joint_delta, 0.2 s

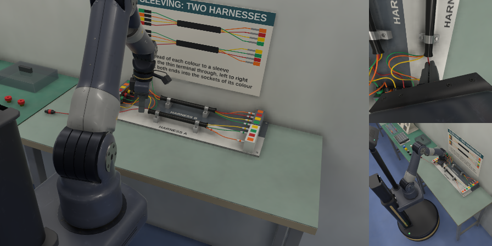R joints -16 44 84 4 53 -103, 513 146 44, -3 5 -100, -89 -45 0, 1. Torso joints 456. Base. Camera -380 -430 691, 76 34 -55, 44 -89 6

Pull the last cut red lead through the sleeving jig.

R502500498500501504499 B500500500
